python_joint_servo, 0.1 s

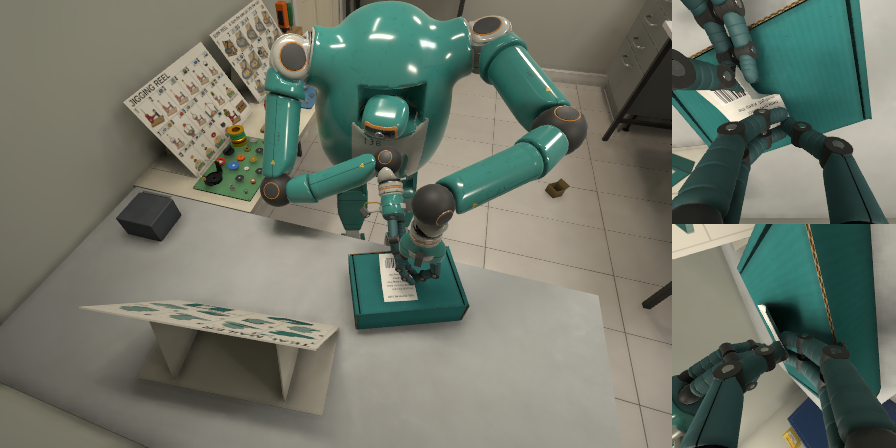R joints 44 21 -64 124 -15 -101 -90, 429 -9 889, 84 4 -55, -53 30 -79, 0, tips 0 -6 144, 12 4 146, -12 3 146. L joints 91 31 -76 80 87 -84 -46, 494 18 901, 0 0 -100, 39 92 0, 0, tips 0 5 144, 12 -4 146, -12 -3 146. Torso joints 479. Base. Camera 894 -148 1580, -64 -1 -77, 4 100 -4
right.servo_j([0.767, 0.368, -1.114, 2.157, -0.268, -1.758, -1.566])
right.gripper.move(0.000)
right.move_thumb(0.000, -0.006, 0.144)
right.move_index(0.012, 0.004, 0.146)
right.move_middle(-0.012, 0.003, 0.146)
left.servo_j([1.587, 0.537, -1.334, 1.392, 1.515, -1.475, -0.798])
left.gripper.move(0.000)
left.move_thumb(0.000, 0.005, 0.144)
left.move_index(0.012, -0.004, 0.146)
left.move_middle(-0.012, -0.003, 0.146)
torso.move(0.479)
base.move(0.000, 0.000, 0.000)

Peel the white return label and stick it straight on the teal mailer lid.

right.servo_j([0.765, 0.370, -1.115, 2.158, -0.268, -1.756, -1.565])
right.move_thumb(0.000, 0.000, 0.142)
right.move_index(0.012, 0.000, 0.144)
right.move_middle(-0.012, -0.003, 0.143)
left.servo_j([1.585, 0.460, -1.346, 1.298, 1.500, -1.455, -0.816])
left.move_thumb(0.000, 0.003, 0.144)
left.move_middle(-0.012, -0.002, 0.145)
